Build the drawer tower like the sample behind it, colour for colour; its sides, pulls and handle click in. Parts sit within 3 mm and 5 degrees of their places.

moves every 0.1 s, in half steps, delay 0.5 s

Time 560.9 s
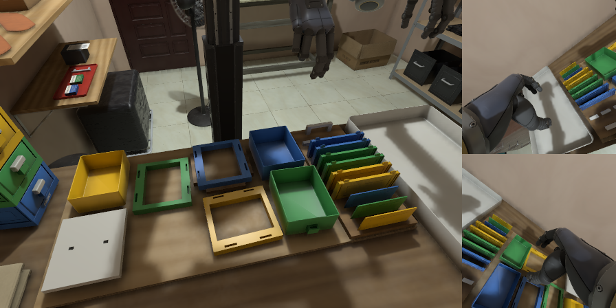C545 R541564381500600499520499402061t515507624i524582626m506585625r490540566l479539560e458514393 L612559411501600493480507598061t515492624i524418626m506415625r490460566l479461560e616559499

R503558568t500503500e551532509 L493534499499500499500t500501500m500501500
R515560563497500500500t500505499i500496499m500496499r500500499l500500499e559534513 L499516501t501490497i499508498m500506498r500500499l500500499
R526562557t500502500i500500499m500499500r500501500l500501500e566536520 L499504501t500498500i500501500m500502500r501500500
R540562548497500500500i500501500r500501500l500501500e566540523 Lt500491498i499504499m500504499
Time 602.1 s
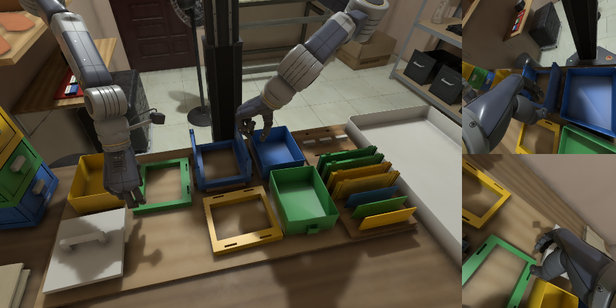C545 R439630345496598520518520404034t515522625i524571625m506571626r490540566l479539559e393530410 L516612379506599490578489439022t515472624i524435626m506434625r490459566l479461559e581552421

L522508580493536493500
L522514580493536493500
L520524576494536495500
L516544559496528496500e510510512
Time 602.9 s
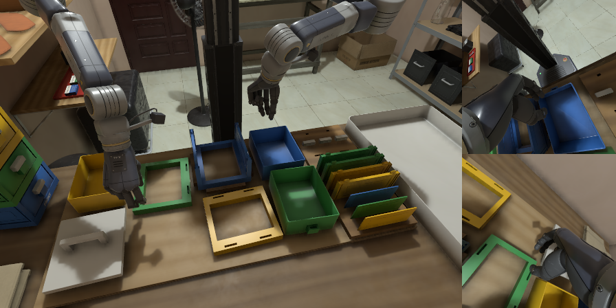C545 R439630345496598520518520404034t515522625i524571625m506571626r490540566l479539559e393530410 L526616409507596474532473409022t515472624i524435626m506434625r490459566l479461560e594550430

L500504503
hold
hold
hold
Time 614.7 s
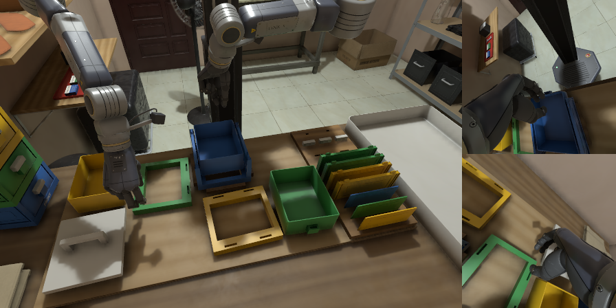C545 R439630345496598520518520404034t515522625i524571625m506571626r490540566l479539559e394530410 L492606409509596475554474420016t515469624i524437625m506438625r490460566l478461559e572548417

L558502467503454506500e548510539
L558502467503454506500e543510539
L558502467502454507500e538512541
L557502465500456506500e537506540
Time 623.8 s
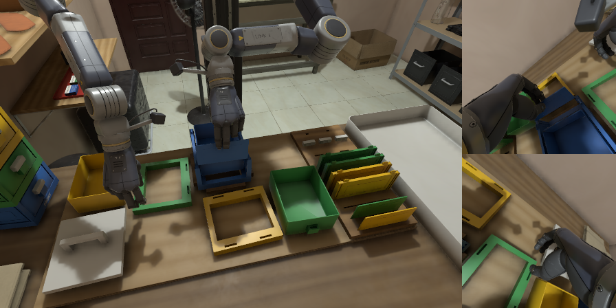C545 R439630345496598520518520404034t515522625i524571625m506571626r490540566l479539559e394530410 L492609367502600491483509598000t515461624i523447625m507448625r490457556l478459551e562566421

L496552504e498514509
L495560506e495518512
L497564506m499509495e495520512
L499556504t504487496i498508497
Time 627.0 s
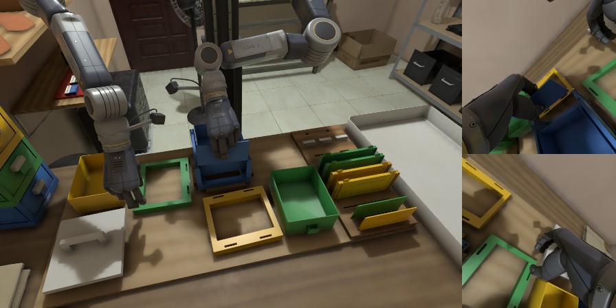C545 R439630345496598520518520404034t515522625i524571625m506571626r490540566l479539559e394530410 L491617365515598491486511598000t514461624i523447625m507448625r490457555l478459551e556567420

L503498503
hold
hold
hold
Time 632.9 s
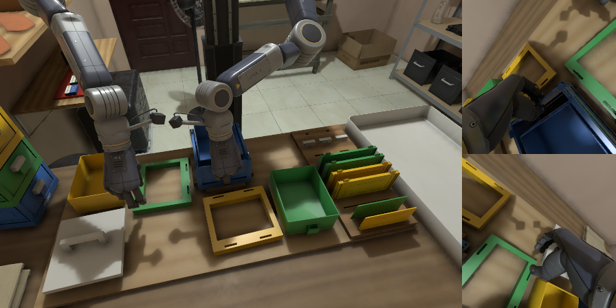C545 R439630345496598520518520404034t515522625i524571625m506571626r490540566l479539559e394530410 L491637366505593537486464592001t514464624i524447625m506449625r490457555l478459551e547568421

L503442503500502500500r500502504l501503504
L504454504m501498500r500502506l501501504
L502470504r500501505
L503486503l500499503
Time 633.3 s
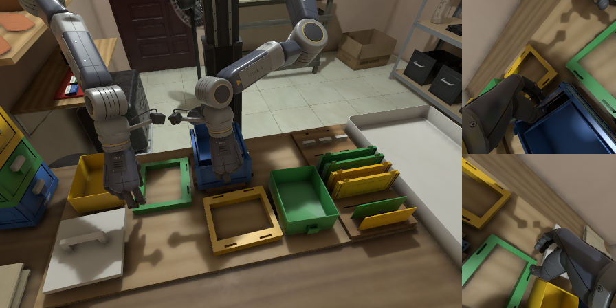C545 R439630345496598520518520404034t515522625i524571625m506571626r490540566l479539559e394530410 L492633366505593537486464592010t514468624i524442625m506444625r490457555l478459551e548567420

Ll500500502
L503498503r500500502
hold
Ll501500501
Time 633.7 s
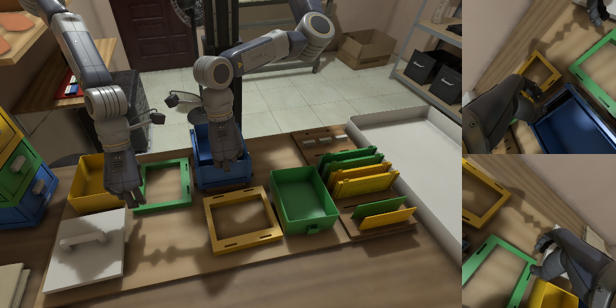C545 R439630345496598520518520404034t515522625i524571625m506571626r490540566l479539559e394530410 L492621366505593537487464592012t515467624i524440626m506440625r490459561l478461556e550563418

hold
Lt500501500i500497500m500501500
Lt499511502i499486502m499507494
Lt499526502i497471502m498518476
Lt500538499i494463499m499515461
Lt501534497i495469496m500507461
Li494483496m501501477
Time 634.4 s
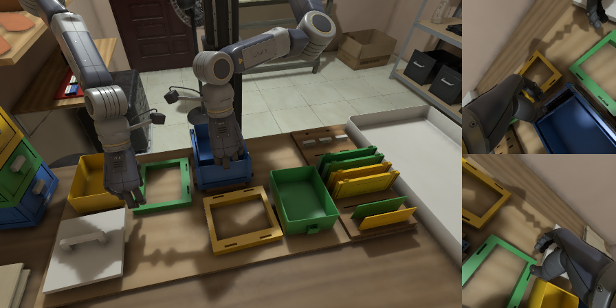C545 R439630345496598520518520404034t515522625i524571625m506571626r490540566l479539559e394530410 L492619366505593537487464592012t515467624i524440626m507439625r490460566l479461559e551562418

Lm501501491
Lm501500495
hold
L507498504499502499500t500488501i500508502
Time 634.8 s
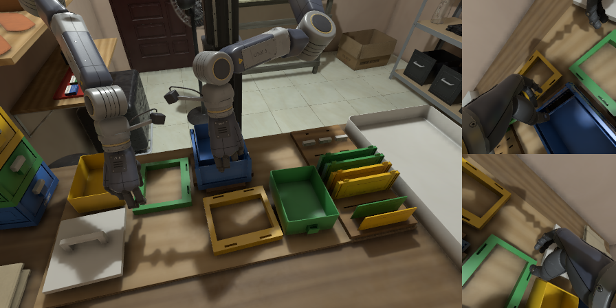C545 R439630345496598520518520404034t515522625i524571625m506571626r490540566l479539559e394530410 L492619366505593537487464592042t514491627i521411628m505456600r490460566l479461559e551562418

L516498506497506500500t500484501i500511501
L533500509497512500500t500486501i500512501
L551500512496520502500t500489500i500512500
L571502517494526503500t500488500i500513500
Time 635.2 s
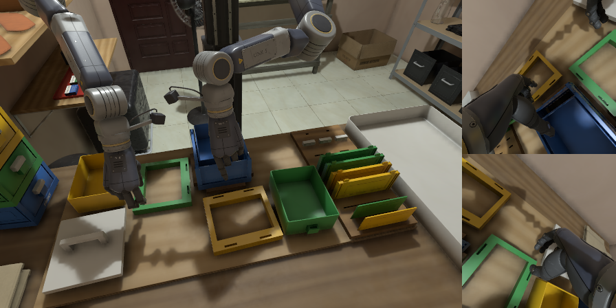C545 R439630345496598520518520404034t515522625i524571625m506571626r490540566l479539559e394530410 L492619366505593537487464592071t515511623i515394624m506457577r490460566l479461559e551562418

L584502521492532503500t500494500i500512500e595520533
L592502525492534503500t500496500i500505500e599516543
L592500528492536503500t500497500i500503500e594518554
L590502529492536503500i500503500r500500499e589518563
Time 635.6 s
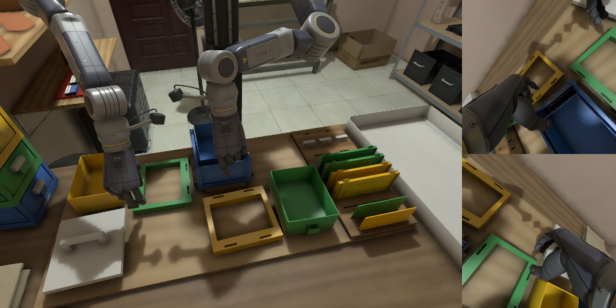C545 R439630345496598520518520404034t515522625i524571625m506571626r490540566l479539559e394530410 L495619366507593536491465593051t515497625i515406625m506456574r490460566l479461559e555563418

L590502532492536503500t500499500i500502500r499500500e583514569
L589502533492536503500t500497500i500504500e577512576
L589502536493536505500t500499500i499500500e570508581
L588502540494534503500e563504585
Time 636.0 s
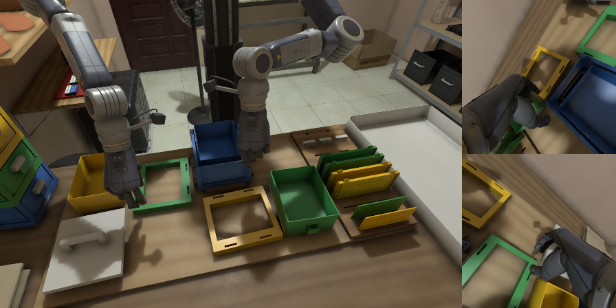C545 R439630345496598520518520404034t515522625i524571625m506571626r490540566l479539559e394530410 L513620370513595528513471595035t515488625i515420625m506456574r490460566l479461559e575568426

L587502542493534505500t500501500i500498500e556500587
L585502543493536505500
L585502546493536505500
L583502549495536506500
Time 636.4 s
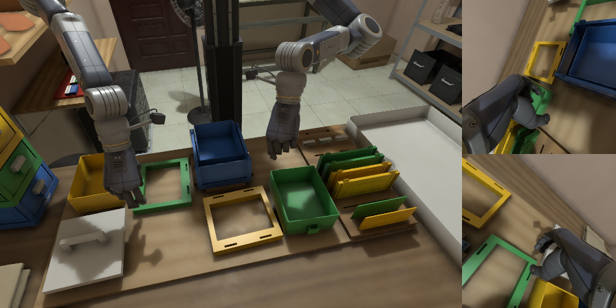C545 R439630345496598520518520404034t515522625i524571625m506571626r490540566l479539559e393530410 L532621376516597517539478589031t515485625i516422625m506456574r490460566l479461560e593571442

L581502551495536506500
L581502553495536506500
L580502558495538506500
L579504559495538506500
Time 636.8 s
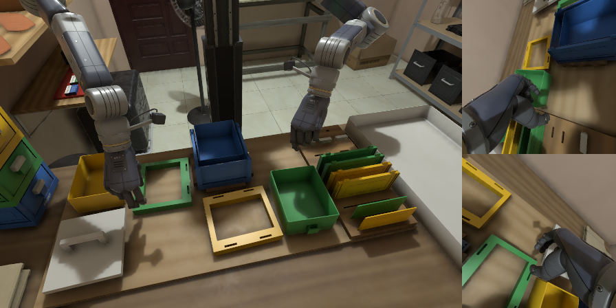C545 R439630345496598520518520404034t515522625i524571625m506571626r490540566l479539559e394530410 L551621384516598508562484577031t515485625i515421625m506456574r490460566l479461560e606572462

L576504559495536506500e505490551
L572514561496536507500e502492542
L569534561497534506500e497498533
L556552549496528504500
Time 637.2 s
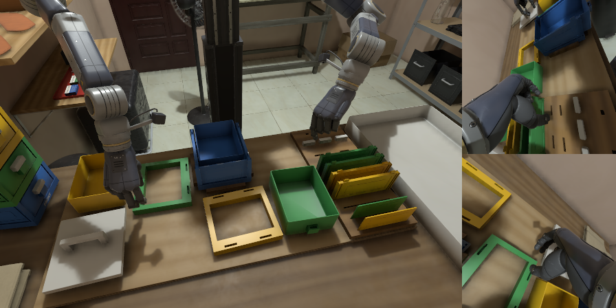C545 R439630345496598520518520404034t515522625i524571625m506571626r490540566l479539559e394530410 L568622395513599499580491559031t515485625i515421625m506456574r490460566l479461560e611571481

L534566531497518503500
L515562516500510500500
L505542507
L500522503
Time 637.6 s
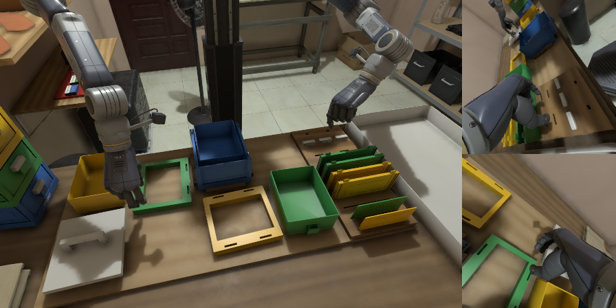C545 R439630345496598520518520404034t515522625i524571625m506571626r490540566l479539559e394530410 L584624407506599492594497535031t515485625i515421625m506456574r490460566l479461560e612570494

L499508501500500500500
hold
hold
hold
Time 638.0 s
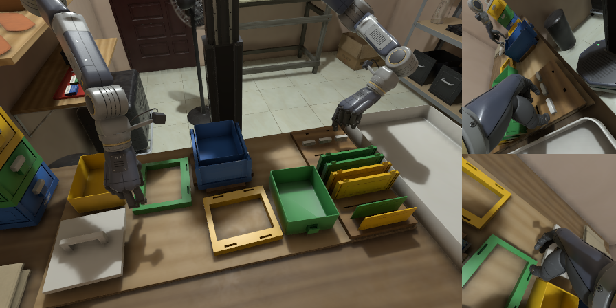C545 R439630345496598520518520404034t515522625i524571625m506571626r490540566l479539559e394530410 L593636415502599489598500521031t515485625i515421625m506456574r490460566l479461560e609574497

hold
hold
L499498501
hold
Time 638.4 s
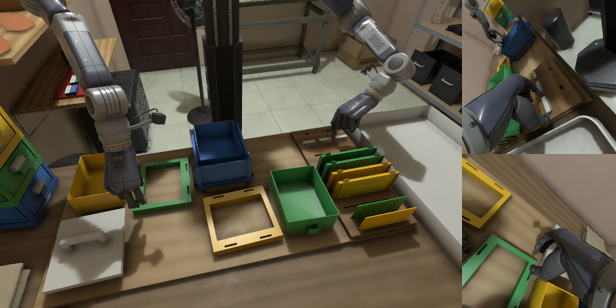C545 R439630345496598520518520404034t515522625i524571625m506571626r490540566l479539559e394530410 L593639415502599490598500520031t515485625i515421625m506456574r490460566l479461560e608575496

hold
L499506501
L499512501
L499520501
L499524501
L497522503
L497516503e500500494
L499508501
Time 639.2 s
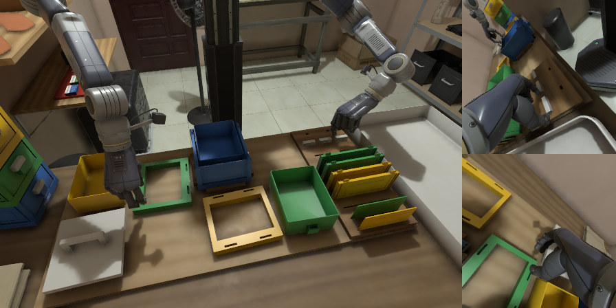C545 R439630345496598520518520404034t515522625i524571625m506571626r490540566l479539559e394530410 L593640415502599490598500521031t515485625i515421625m506456574r490460566l479461560e608575496

hold
hold
Li500496500
Lt500495500i500503500
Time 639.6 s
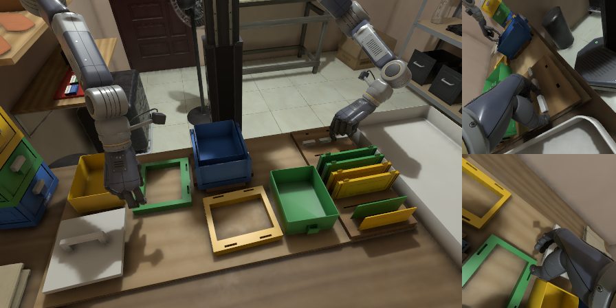C545 R439630345496598520518520404034t515522625i524571625m506571626r490540566l479539559e394530410 L593645415502599490598500521031t515485625i515423625m506456574r490460566l479461560e607577495

Li500504500
Lt500495500i500504500
Lt500498500i500501500
Lt500491499i500507499m500500499r500500499l500500499
Lt500490498i500508498m500500497r500500497l500500497
L500498503t501489498i501511498
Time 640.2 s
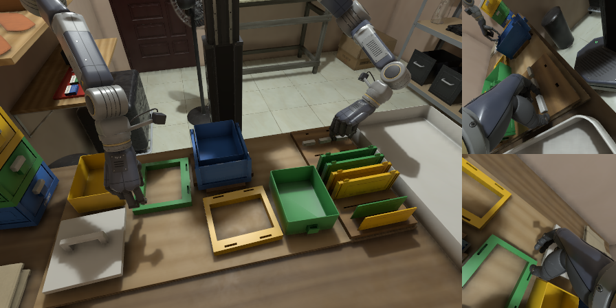C545 R439630345496598520518520404034t515522625i524571625m506571626r490540566l479539559e394530410 L593646415502599490598500520029t515484625i515424625m506456574r490460566l479461560e607576495

L500488503t501488498i502512498m500500497r500500497
L500474503t501487498i502513498m500500497r500500497l501499498
L499456501t501486497i502514497m500500497l501499498
L490440502t501485497i501515497m500500497r500499498l500499498
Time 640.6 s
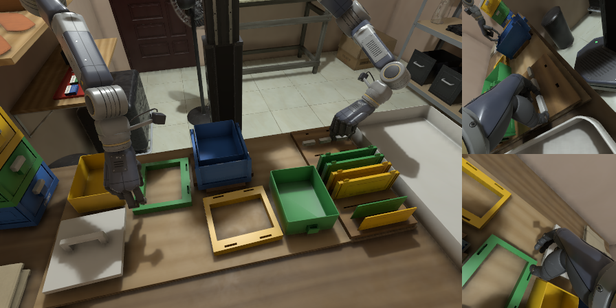C545 R439630345496598520518520404034t515522625i524571625m506571626r490540566l479539559e394530410 L592646415502599490598500520025t515481625i515426625m506456574r490460566l479461559e607576495

L472424504t501484497i501516497m500500497r500499498l500500498e516476509
L449420505t501483496i501517496m500500497r500499498l500499498e515476511
L422436507t501481496i502519496r500499498e507488507
L401456507
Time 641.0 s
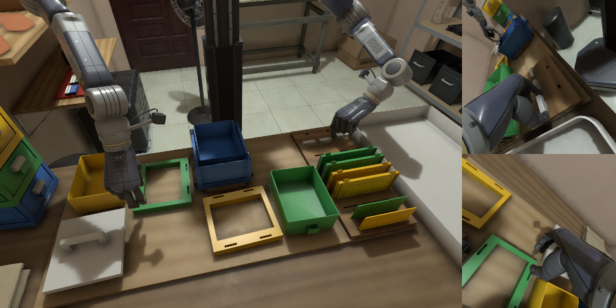C545 R439630345496598520518520404034t515522625i524571625m506571626r490540566l479539559e394530410 L593642415502599490598500521024t515481624i516427625m507456570r490460562l479460556e607576495

L393474507t501479495i503521495m500499498r500499498l500500499
L390482507
L389484509t501478495i503522494r500499498l500500498e495514476
L390484507e497512465
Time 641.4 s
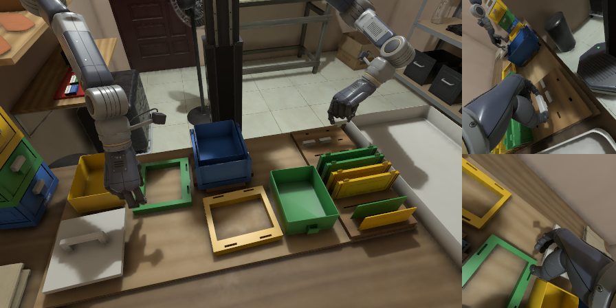C545 R439630345496598520518520404034t515522625i524571625m506571626r490540566l479539559e394530410 L585626415502599490598500521024t515480624i515427625m507456566r490459559l478459553e610571498

L390486507
L390486507
L389484509
L390484510
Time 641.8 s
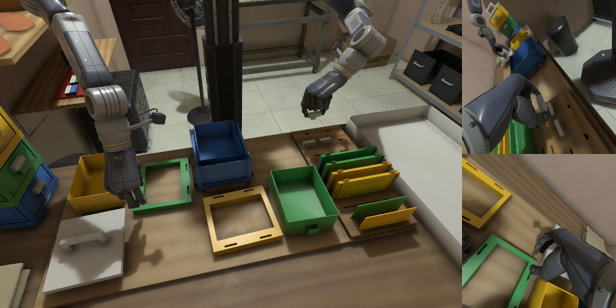C545 R439630345496598520518520404034t515522625i524571625m506571626r490540566l479539559e394530410 L561621416503599490598500521024t515480624i515427625m507455564r490458557l478459552e609573497

L391484508
L391484508
L390486510
L390486507
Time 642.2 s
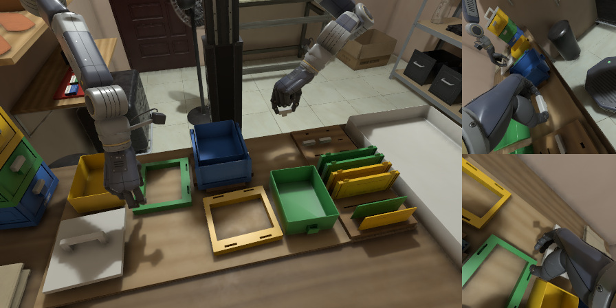C545 R439630345496598520518520404034t515522625i524571625m506571626r490540566l479539559e394530410 L537618417503599490598500520024t515480624i515427625m507455564r490458556l478459551e607577488

L390486507
L393494510
L404522509
L422550507
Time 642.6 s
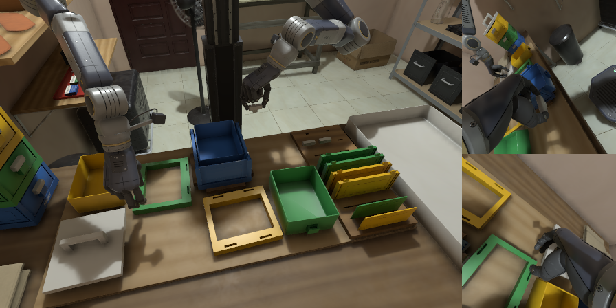C545 R439630345496598520518520404034t515522625i524571625m506571626r490540566l479539559e394530410 L513615419503599490598499520024t515480624i515427625m507455564r490458556l478459551e600583472

L454562506e472514498
L483562501e493510513
L501544487
L508522477
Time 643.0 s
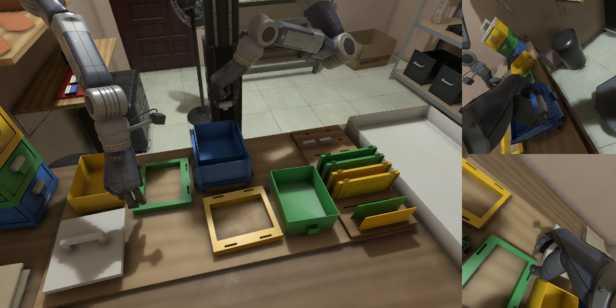C545 R439630345496598520518520404034t515522625i524571625m506571626r490540566l479539559e394530410 L490613420503599490598499521024t515480624i515427625m507455564r490458556l478459551e585588454

L509508470
L509502470
L507498474
L505498480
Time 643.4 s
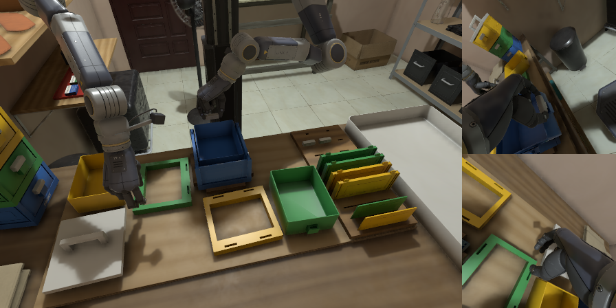C545 R439630345496598520518520404034t515522625i524571625m506571626r490540566l479539559e394530410 L481626420503599490598499521024t515480624i515427625m507455564r490458556l478459551e577591452

L504498490
hold
hold
L503498500
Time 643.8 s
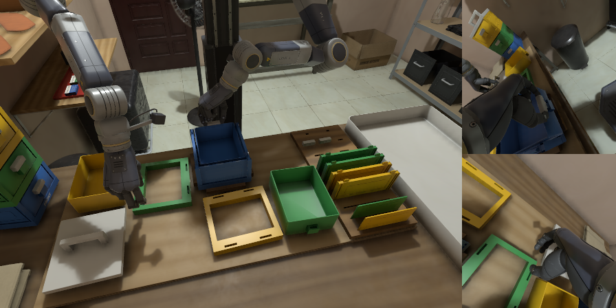C545 R439630345496598520518520404034t515522625i524571625m506571626r490540566l479539559e394530410 L482628413502599490598500521024t515480624i515427625m507455564r490458556l478459551e577590451

hold
L503500500
L503504500
L503510500
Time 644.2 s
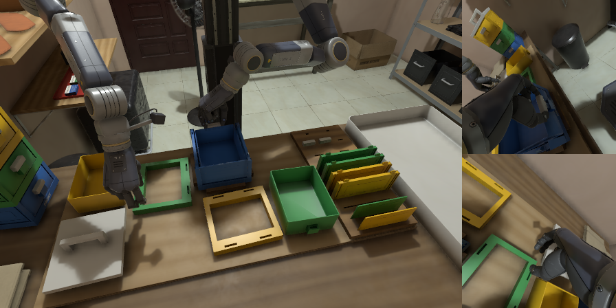C545 R439630345496598520518520404034t515522625i524571625m506571626r490540566l479539559e394530410 L483628411502599490598500520024t515480624i515427625m507455564r490458556l478459551e577589449

L503514500
L501518501
L501520501
L503514500
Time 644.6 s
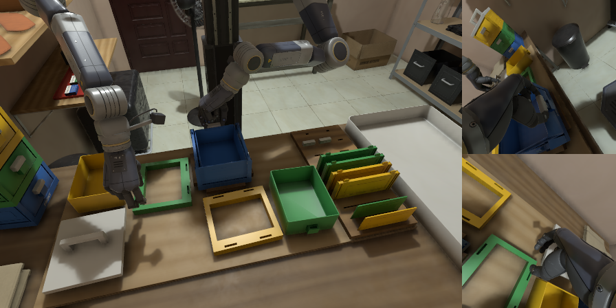C545 R439630345496598520518520404034t515522625i524571625m506571626r490540566l479539559e394530410 L483628411502599490598500520024t516480624i515427625m507455564r490458556l478459551e578589449

hold
hold
L503504500
L503506500
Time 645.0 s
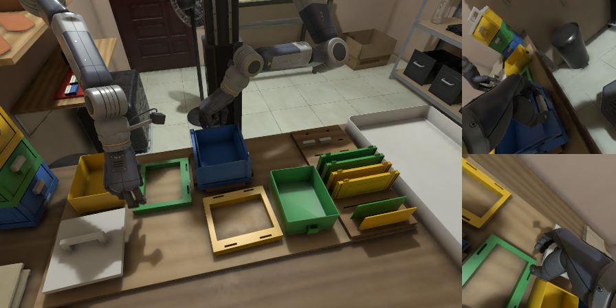C545 R439630345496598520518520404034t515522625i524571625m506571626r490540566l479539559e394530410 L483631411502599490598500521024t516480624i515427625m507455564r490458556l478459551e577590450

L503506500t499478495m500500499r500499499
L503508500
L504510498
L504512498
L504512498
hold
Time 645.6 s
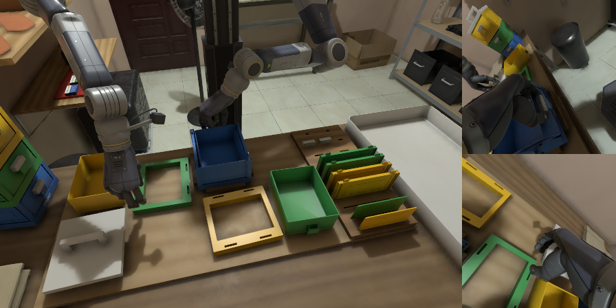C545 R439630345496598520518520404034t515522625i524571625m506571626r490540566l479539559e394530410 L483632411502599490598500520024t516480624i515427625m507455564r490458556l478459551e577591451

hold
L504510498
L504506498
L504500498
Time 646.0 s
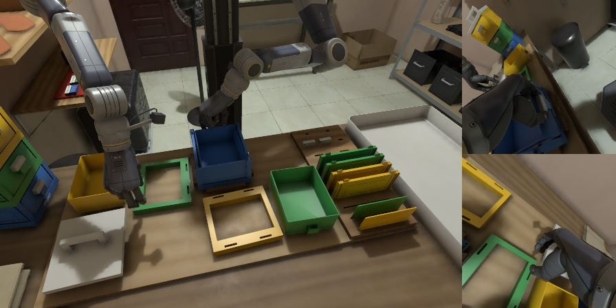C545 R439630345496598520518520404034t515522625i524571625m506571626r490540566l479539559e394530410 L482632411502599490598500520024t515480624i515428625m507455563r490457556l478459551e577591451

L504494498
L503490500
hold
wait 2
R507502504 L504502501t499489498i502511498
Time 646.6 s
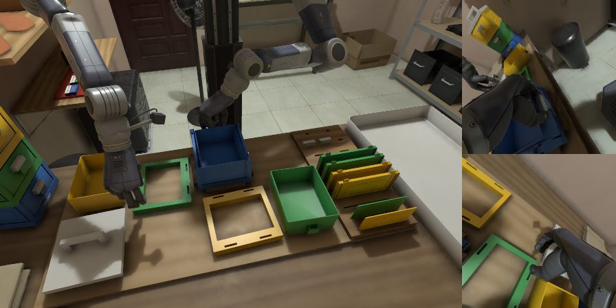C545 R439630345496598520518520404034t515522625i524571625m506571626r490540566l479539559e394530410 L482632411502599490598500520024t516480624i515427625m507455563r490457556l478459551e577591451

R514510505 L503504500t501500500i500501500
R527520506 L503504500t500502500i500499500
R537528507e518530487 L503500500t499503500i499498500
R541532508e514544491 L503488503t499504500i500497500e501494490
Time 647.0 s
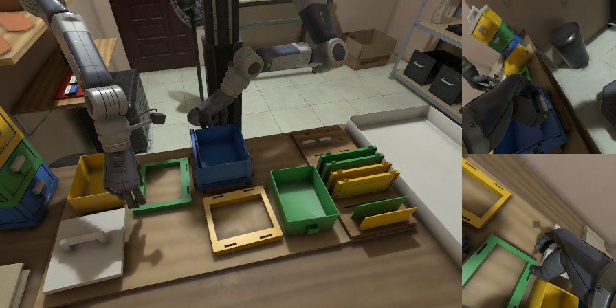C545 R439630345496598520518520404034t515522625i524571625m506571626r490540566l479539559e394530410 L483631411502599490598500521024t515480624i515427625m507455563r490457556l478459551e577590451

R536530509 L500474506t499507500i500494500m500501503r500501502l500501501
R523526508 L500454508i500493500m500501507r500503503l501503503
R510514504 L505432507500498500500t498505500i500496500m500502507r500501505l501502505
R503508503 L523420499500490500500t499501500i500499500m500500506r500501503
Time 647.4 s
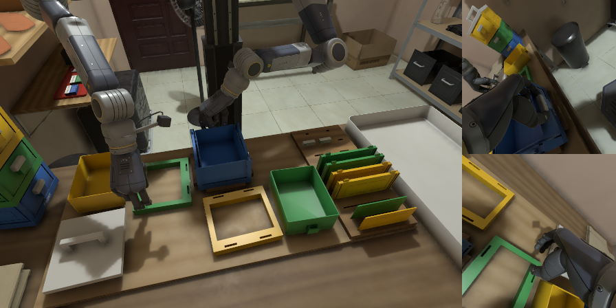C545 R443633346496598520518520404034t515522625i524571625m506571626r490540566l479539559e395532409 L483632411502599490598500520027t516482625i515425625m507455563r490457556l478459551e577591451

L544418491499480501500t499499500m500500505r500499505
L567442483499472504500t500498500r500501505l500499503
L581470480499466504500r500501505l500500504e540506551
L585488478499462504500r500500502l500500502e538510565
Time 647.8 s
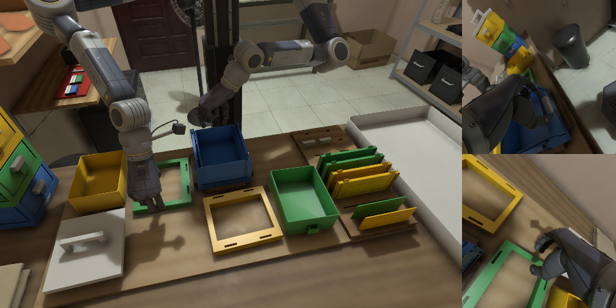C545 R449639347496598520518520404034t515522625i524571625m506571626r490540566l479539559e398539407 L483625411502599490598500521036t516489625i515419625m507456568r490459558l478461553e578589449

L587496477497462506500r500500501l500500501e530514571
L587498477499462504500l501500501
L587498477497462503500
L585498475497462503500
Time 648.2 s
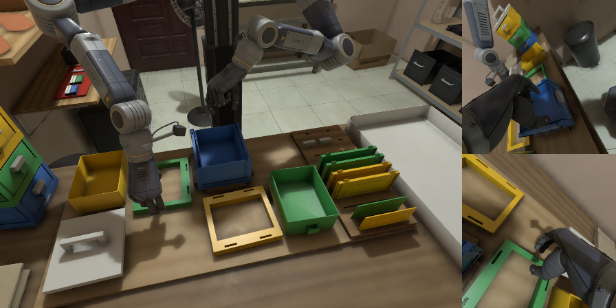C545 R449640347496598520518520404034t515522625i524571625m506571626r490540566l479539559e398540407 L494610408502599489593502537036t515488625i515418625m507457574r490459564l478461557e582587450

L584498477497464503500
L585498478497464503500
L587498477497462506500
L585498475497462506500
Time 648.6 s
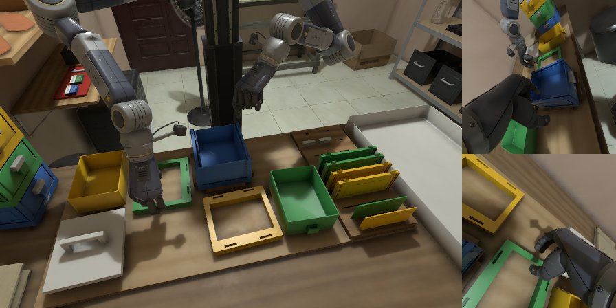C545 R449640347496598520518520404034t515522625i524571625m506571626r490540566l479539559e398540407 L513609403501599488578506562035t515488625i515418625m507457574r490460566l479461559e589590465

L585500475497462503500e497502530
L584500477497462503500
L585498478497462503500
L585498478497462506500
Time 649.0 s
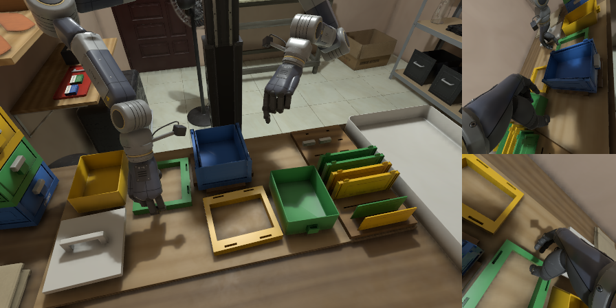C545 R449640347496598520518520404034t515522625i524571625m506571626r490540566l479539559e398540407 L531609397502599487558510581035t515488625i515418625m507457574r490460566l479461560e590593479

L585498475497462506500
L585498475497462503500
L584500477497464503500
L583516478496464504500e496502499
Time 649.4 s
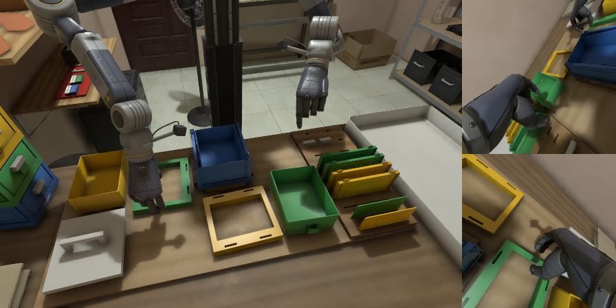C545 R449640347496598520518520404034t515522625i524571625m506571626r490540566l479539559e398540407 L550609391502599485532513594035t515488625i515418625m507457574r490460566l479461560e589594487

L578534480496464504500
L557554485497474503500
L532566492499486501500
L514556497500494500500
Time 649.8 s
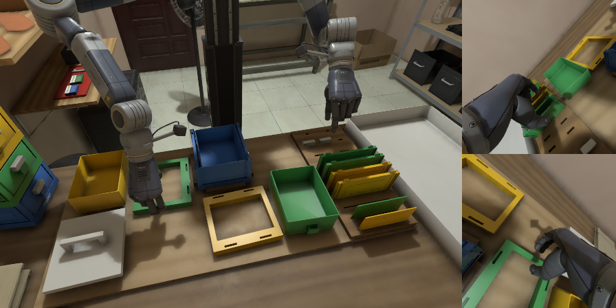C545 R449640347496598520518520404034t515522625i524571625m506571626r490540566l479539559e398540407 L568608386503599484504516599035t515488625i515418625m507457574r490460566l479461560e587595488

L504536501
L500516503
hold
hold
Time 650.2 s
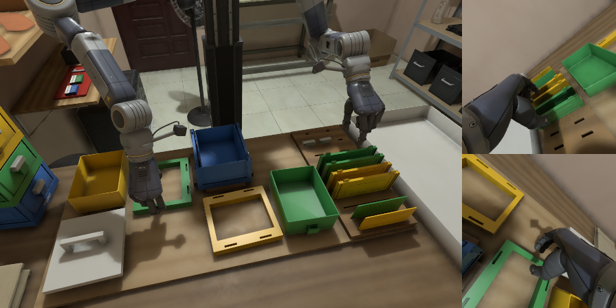C545 R449640347496598520518520404034t515522625i524571625m506571626r490540566l479539559e398540407 L583618382503599483482517597035t515488625i515418625m507457574r490460566l479461560e583597489

hold
Lt500502501i501496501m499500505
Lt500510501i503488501m499497522
Lt500518500i505484501m498475543
